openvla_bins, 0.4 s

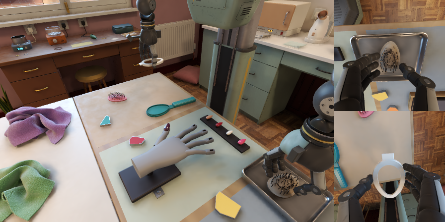R -78 -239 851, 1 78 62, -43 -56 71, 70, tips 0 -45 145, 23 38 146, 0 43 147, -23 40 147. L 298 167 443, 1 79 61, 42 55 -72, 47, tips 0 32 145, 23 -29 146, 0 -33 147, -23 -29 146. Base. Camera 1252, -3 -79 -61

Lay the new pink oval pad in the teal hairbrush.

128 128 128 128 128 128 110 128 128 128 128 128 128 128 128 128 128 128 128 99 75 117 129 135 134 122 128 130 128 128 124 128 128 126 128 128 124 128 128 128 128
